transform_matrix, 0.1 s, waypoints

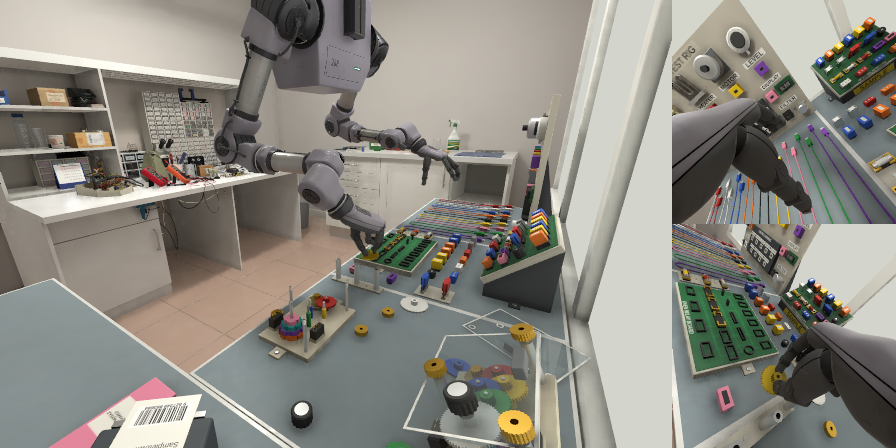R 262 -185 84, 4 15 -99, 78 62 13, 1, tips 14 35 124, 21 57 125, 5 45 63, -12 43 56, -28 40 51. L 290 320 190, 24 0 -97, -97 0 -24, 96, tips 15 12 123, 26 -105 124, 5 -106 125, -16 -106 122, -40 -102 103. Base. Camera 576 -824 391, -52 80 -31, 84 54 -1
right matrix: -0.628 0.777 0.042 0.262 0.773 0.616 0.155 -0.185 0.095 0.129 -0.987 0.084; gripper: 0.001; thumb: 0.014 0.035 0.124; index: 0.021 0.057 0.125; middle: 0.005 0.045 0.063; ring: -0.012 0.043 0.056; little: -0.028 0.040 0.051
left matrix: -0.004 -0.971 0.240 0.290 -1.000 0.005 0.001 0.320 -0.002 -0.240 -0.971 0.190; gripper: 0.096; thumb: 0.015 0.012 0.123; index: 0.026 -0.105 0.124; middle: 0.005 -0.106 0.125; ring: -0.016 -0.106 0.122; little: -0.040 -0.102 0.103
base: 0.000 0.000 0.000

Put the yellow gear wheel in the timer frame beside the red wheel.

right matrix: -0.442 0.896 0.049 0.262 0.894 0.434 0.112 -0.239 0.079 0.093 -0.993 0.120; thumb: 0.016 0.041 0.121; index: 0.021 0.050 0.122; middle: 0.005 0.044 0.063; little: -0.027 0.039 0.051
left matrix: -0.004 -0.971 0.240 0.290 -1.000 0.004 0.001 0.320 -0.002 -0.240 -0.971 0.189
base: 0.001 0.000 0.000
